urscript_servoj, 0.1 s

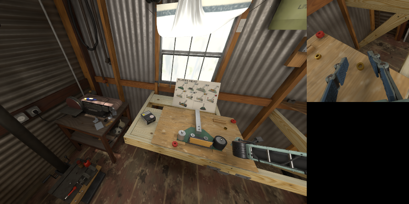R joints 50 59 55 123 -143 62 -54, 624 -128 75, 72 -37 -59, -45 -89 0, 54. Torso joints 412. Base. Camera -6 181 688, 69 43 -58, 53 -85 0
servoj([0.8676, 1.0330, 0.9527, 2.1455, -2.4871, 1.0907, -0.9371])
rq_move(155)
set_torso([0.412])
set_base([0.000, 0.000, 0.0000])

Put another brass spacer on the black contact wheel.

servoj([0.8667, 1.0349, 0.9510, 2.1453, -2.4895, 1.0918, -0.9356])
rq_move(190)
